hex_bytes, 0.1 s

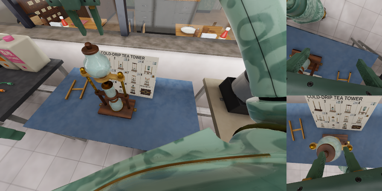R -158 129 333, -3 96 27, 100 1 9, 42. L -387 263 58, -1 100 1, -100 -1 7, 110. Base. Camera 635, 0 83 56, 100 0 0

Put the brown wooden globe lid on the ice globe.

7F190D8158008008009DA800800800800800800000800800800
